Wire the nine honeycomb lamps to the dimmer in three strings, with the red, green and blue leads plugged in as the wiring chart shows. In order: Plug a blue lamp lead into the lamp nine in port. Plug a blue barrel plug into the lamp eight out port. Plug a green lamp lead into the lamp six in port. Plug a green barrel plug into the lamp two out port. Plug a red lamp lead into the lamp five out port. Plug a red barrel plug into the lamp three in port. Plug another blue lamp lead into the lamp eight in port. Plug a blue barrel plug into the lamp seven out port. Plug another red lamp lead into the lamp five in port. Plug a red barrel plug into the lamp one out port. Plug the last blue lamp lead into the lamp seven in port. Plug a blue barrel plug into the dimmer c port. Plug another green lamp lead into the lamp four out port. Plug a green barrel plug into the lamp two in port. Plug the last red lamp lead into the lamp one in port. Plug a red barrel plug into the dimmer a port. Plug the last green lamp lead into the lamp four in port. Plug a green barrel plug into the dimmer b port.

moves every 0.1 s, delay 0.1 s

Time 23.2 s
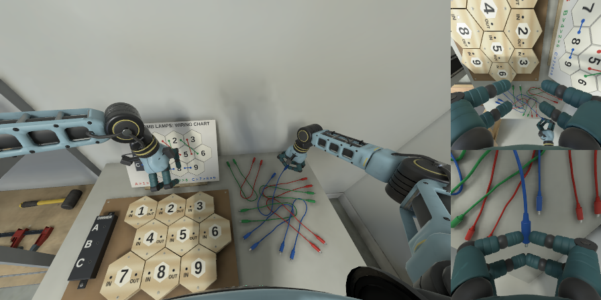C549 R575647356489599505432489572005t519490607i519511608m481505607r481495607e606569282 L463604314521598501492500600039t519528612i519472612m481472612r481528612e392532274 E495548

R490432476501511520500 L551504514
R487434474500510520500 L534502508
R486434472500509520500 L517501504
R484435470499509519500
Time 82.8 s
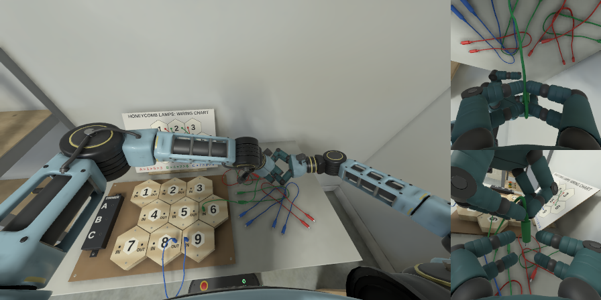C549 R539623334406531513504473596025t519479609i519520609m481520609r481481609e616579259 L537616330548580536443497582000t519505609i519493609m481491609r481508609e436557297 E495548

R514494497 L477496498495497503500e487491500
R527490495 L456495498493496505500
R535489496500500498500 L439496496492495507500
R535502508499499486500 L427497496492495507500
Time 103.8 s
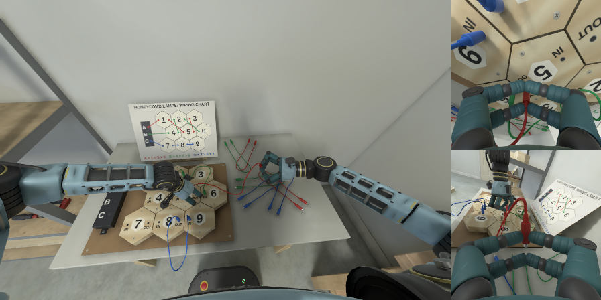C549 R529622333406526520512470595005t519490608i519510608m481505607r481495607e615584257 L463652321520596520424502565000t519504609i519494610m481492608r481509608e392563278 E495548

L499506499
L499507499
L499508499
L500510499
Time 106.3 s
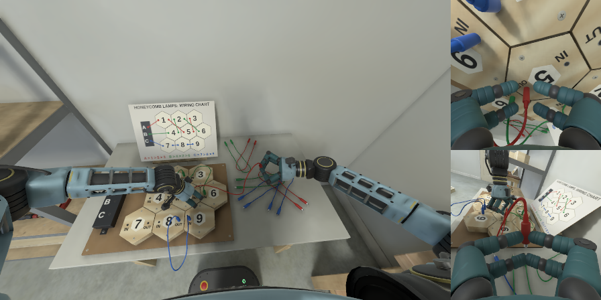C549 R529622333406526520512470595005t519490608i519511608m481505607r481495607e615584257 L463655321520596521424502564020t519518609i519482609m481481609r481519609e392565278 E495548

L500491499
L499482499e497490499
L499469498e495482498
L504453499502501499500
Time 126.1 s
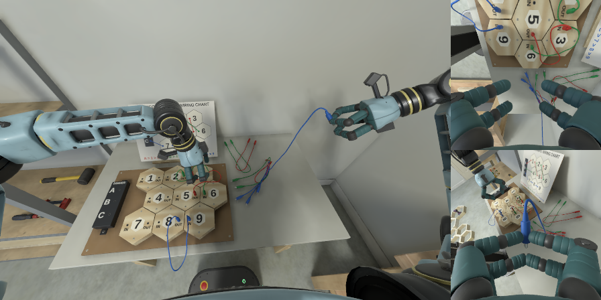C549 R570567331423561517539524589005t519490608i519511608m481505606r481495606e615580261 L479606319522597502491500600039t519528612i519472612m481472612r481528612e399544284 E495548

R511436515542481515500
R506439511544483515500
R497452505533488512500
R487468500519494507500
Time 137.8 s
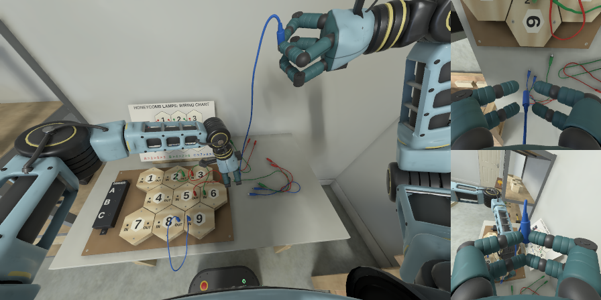C549 R520524327407529521512470595005t519490607i519511608m481505606r481495606e600572287 L507623325526596498491505600015t519516609i519485609m481485609r481516609e423555295 E495548

Lt500496500i500505500m500505500r500495500
Lt500496500i500505500m500505500r500495500
Lt500495500i500505500m500505500r500495500
Lt500496500i500505500m500505500r500495500
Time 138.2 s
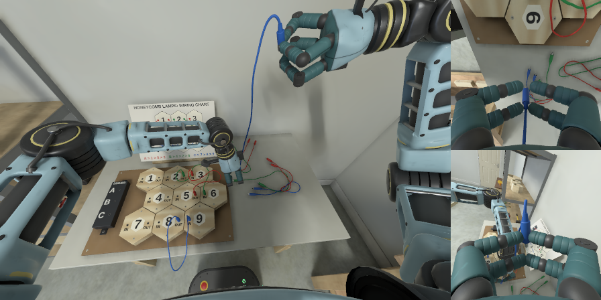C549 R520524327407529521512470595005t519490607i519511608m481505606r481495606e600572287 L507623325526596498491504600006t519512609i519490609m481490609r481511609e424555296 E495548

L500499498t500495500i500505500m500499500r500500499
Lt500495500i500505500r500501499
Lt500495500i500505500m500499499
Rt500507496i500488491 Lt500495500i500505500
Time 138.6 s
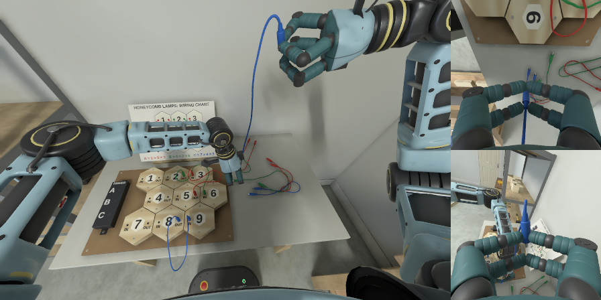C549 R520524327407529521512470595005t519490607i519511608m481505606r481495606e600573287 L508623325526596498491504600000t519507609i519494610m481489609r481510609e424555296 E495548

Lt500494500i500506499
Lt500498498i500503497m500501499r500499499
Li500505495m500503498r500497498
Lt500499496i500504495
Lt500497497i500505496m500503499r500497499
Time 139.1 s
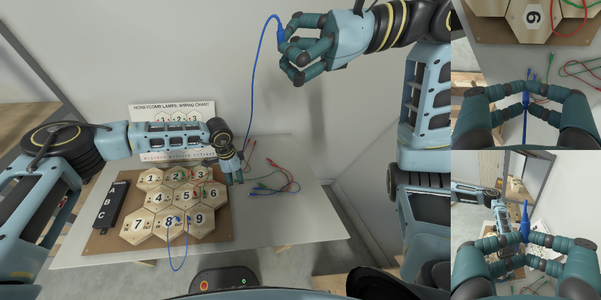C549 R520524327407529521512470595005t519490608i519511608m481505606r481495606e600572287 L508623325527596498491504600000t519506611i519494611m481490609r481510609e424555296 E495548

Lt500496497i500506496m500504498r500496498
Lt500494496i500508494m500506496r500494496
R497505498 L494499498500498500500t500493496i500510493m500507496r500493496
R494514498 L485497496500493501500
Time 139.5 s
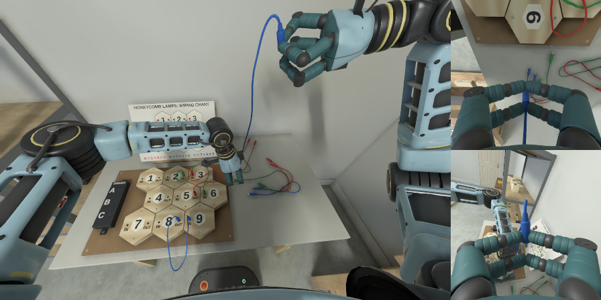C549 R520524327407529521512470595005t519490608i519511608m481505606r481495606e600573287 L508623325527596498491504600000t519506609i519495610m481491608r481509608e424555296 E495548

R490530499500499501500 L470496490500488502500t500494496
R484549499 L453494483500484502500
R481564500499498501500 L441495477500483502500e448485479
R479572500 L435496473499483502500
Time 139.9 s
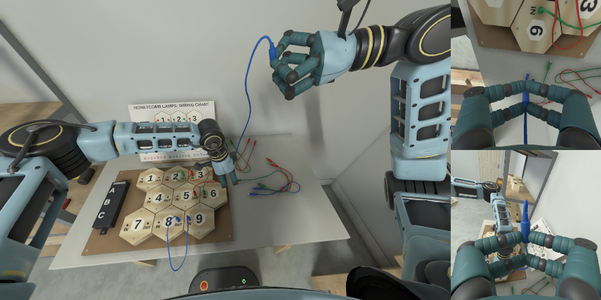C549 R516535327406528520512471595005t519490608i519511608m481505606r481495606e600582282 L497621321525597502478504597000t519505609i519495610m481491608r481509609e411551291 E495548

R480574500499498501500 L433498471499484502500
R480575501 L433500469499485502500
R481575501 L433503469500486502500
R481575501500499500500 L434505468500487502500
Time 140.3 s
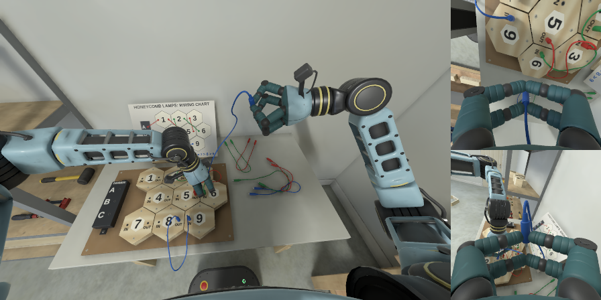C549 R511557328405527518510472595005t519490608i519511608m481505606r481495606e600592274 L478620314523597506462503592000t519505609i519495610m481491608r481509609e396548283 E495548

R481575501499499500500 L434509468500486502500
R481575501499498500500 L435512468500486502500e459507438
R481575501 L436517469500485502500
R482576501500499500500 L438522470500485502500
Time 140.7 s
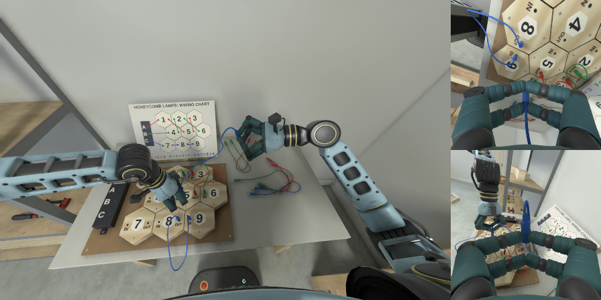C549 R504582329405526517509472596005t519490608i519511608m481505606r481495606e597603264 L456623304520597510448502585000t519505609i519495610m481491608r481509609e379550264 E495548

R482576500500499501500 L443531471500483501500
R482575499 L450542474500482501500
R484567498 L462545480500483501500
R487553498 L476541487500486501500
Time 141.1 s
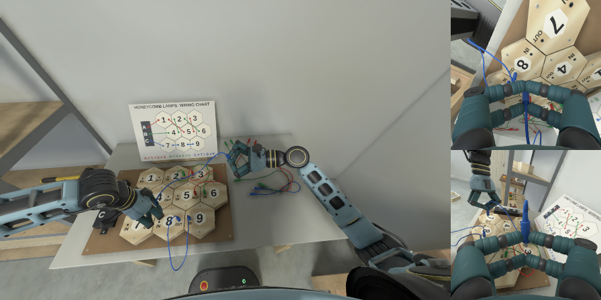C549 R497611330404525515508472596005t519490608i519511608m481505606r481495606e589612257 L435635295517597515430501572000t519505609i519495610m481491608r481509609e371557238 E495548

R492535499499500500500 L488529493501491501500
R496518499 L496516496
L499506498500498501500
hold
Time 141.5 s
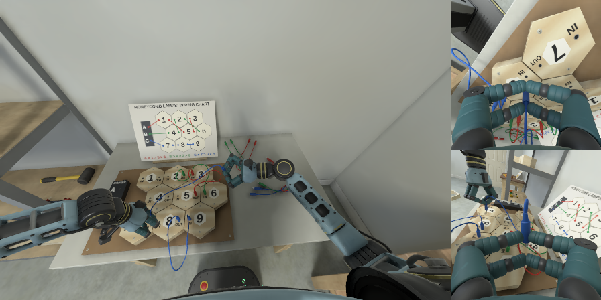C549 R494622329404524515508473596005t519490608i519511608m481505606r481495606e586614255 L430644292515597517424501565000t519505609i519495610m481491608r481509609e371558237 E495548

hold
L501499499
hold
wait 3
R503499500 L502499499
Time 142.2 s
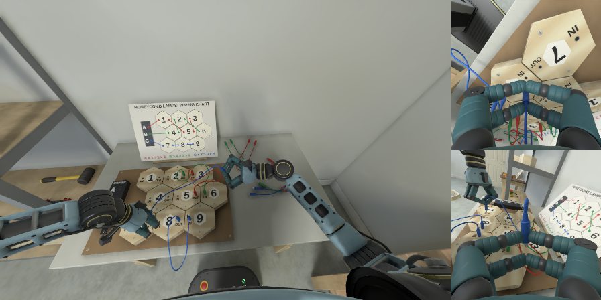C549 R494623329404525515508473596005t519490608i519511608m481505606r481495606e586614255 L430645292514598517423500564000t519505609i519495610m481491608r481509609e370558237 E495548

L502499500
hold
hold
hold
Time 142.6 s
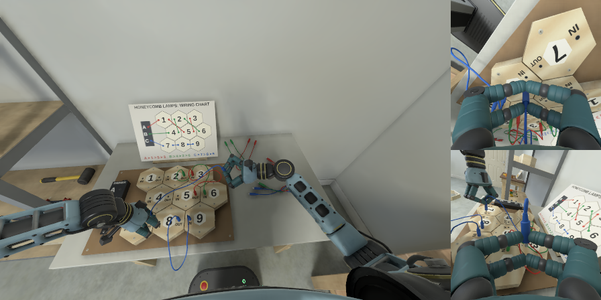C549 R495623330404525515508473596005t519490608i519511608m481505606r481495606e586614255 L430645292514598517423500564000t519505609i519495610m481491608r481509609e371558238 E495548

L501507499502500499500
L501514500503500498500
L501518500503500498500
L501516500
R501500499 L501513499
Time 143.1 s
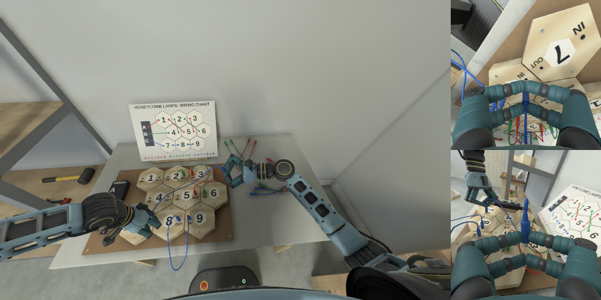C549 R495623330404525515508473596005t519490608i519511608m481505606r481495606e586614255 L431648293516597519423500564000t519505609i519495610m481492608r481509609e371559239 E495548

L501509499
L501506499
L500505499
L500505499
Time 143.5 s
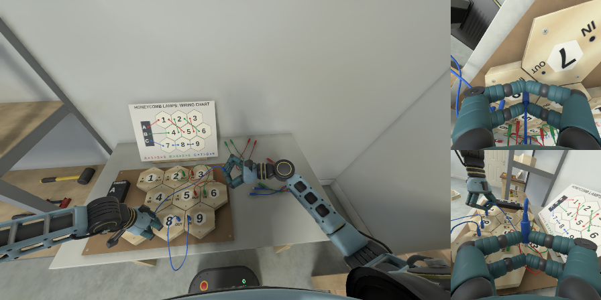C549 R495623330404525515508473596005t519490608i519511608m481505606r481495606e586614255 L431652293516597519423500564000t519505609i519495610m481491608r481509609e371560240 E495548

L500506499
L501508499
L501510499
L501512499i500509493
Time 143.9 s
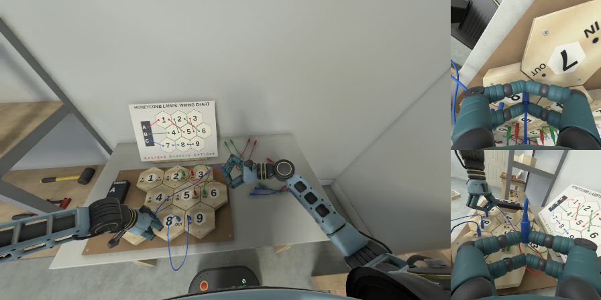C549 R495623330404525515508473596005t519490608i519511608m481505606r481495606e586614255 L431654293516597520423500564000t519505609i519495610m481492608r481509608e371561242 E495548

L500513499t500496498i500507496m500503499r500496499
L500512499m500503499r500496499
hold
L500507499t500496497i500507495
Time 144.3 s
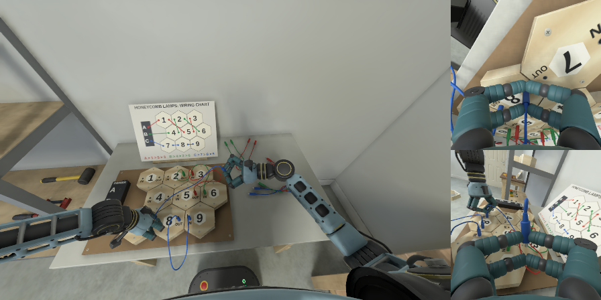C549 R495623330404525515508473596005t519490608i519511608m481505606r481495606e585614256 L431656294517596521423500564000t519505610i519494611m481492606r481509606e371561243 E495548

L500502498r500496501
L499498498
L500496498
L500496499
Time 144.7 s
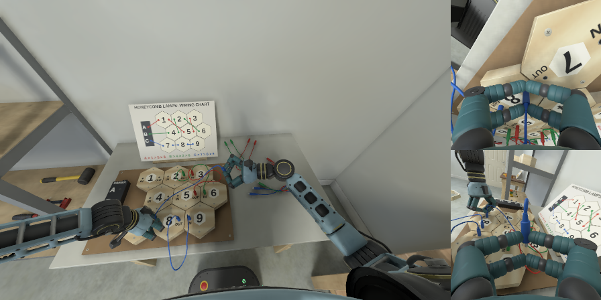C549 R495623330404525515508473596005t519490608i519511608m481505606r481495606e586614255 L431655293517597520423500564000t519505610i519494611m481491607r481509607e371561242 E495548

hold
Rt500508495i500489492 Lt500495496i500508494m500505497r500495497
Lm500506496r500494496
Lt500494496i500509493
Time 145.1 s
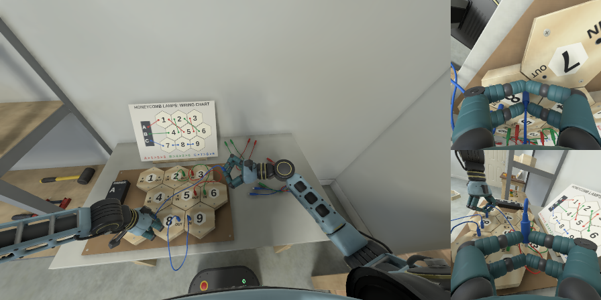C549 R495623330404525515508473596005t519490608i519511608m481505606r481495606e586614255 L431655293516597519423500564000t519505610i519494611m481491609r481509609e371561242 E495548

Li500510492m500507495r500493495
Lt500496497i500508494m500505496r500495496
Lt500504498i500499496m500499498r500501498
Lt500512499i500489498m500491500r500509500
Lt500512499i500486499m500489500r500511500
Lt500510501
